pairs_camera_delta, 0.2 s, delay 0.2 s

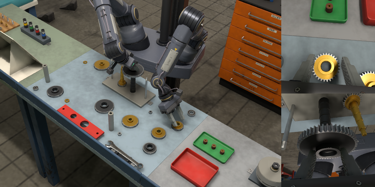R -39 -134 1715, 36 27 89, -76 -46 45, 46. L 181 130 1634, 44 86 25, -65 50 -57, 50. Base. Camera 1246, 3 -73 -68

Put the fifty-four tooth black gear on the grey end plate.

R: position x=+0 y=+11 z=+9 rotation rx=+0.0 ry=+0.7 rz=+0.0 grip=-10 | L: position x=-2 y=+4 z=+9 rotation rx=-0.4 ry=-0.4 rz=-0.3 | base forward=+0 left=+0 turn_left=+0.0
